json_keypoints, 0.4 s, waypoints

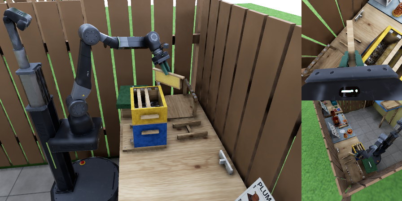R 630 83 397, 41 -37 -84, -68 -73 -1, 19. Base. Camera 483 -1147 948, 3 85 -52, 100 -5 -3
{"arm": {"points": [580.6, 127.3, 497.7, 642.9, 97.6, 397.6, 616.3, 68.7, 397.3]}, "base": [0.0, 0.0, 0.000]}

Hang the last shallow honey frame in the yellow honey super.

{"arm": {"points": [554.5, 76.5, 523.9, 589.5, 19.3, 423.9, 570.8, 11.6, 423.8]}, "base": [0.0, 0.1, 0.000]}
